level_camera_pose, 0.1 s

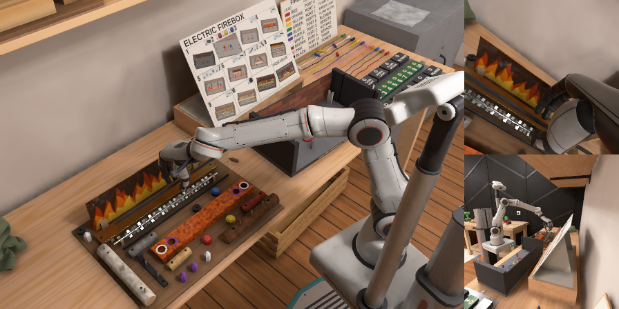R -181 1048 995, -4 100 4, -70 -5 72, 33, tips 21 39 176, 34 94 178, 9 93 178, -14 57 94, -30 55 85. Base. Camera 1199, 0 68 73, 100 0 0
R455762499496600504430495572033t500500500i500500500m500500500r500500500l500500500 B500500500

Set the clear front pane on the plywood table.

R455764499496600504430495572033
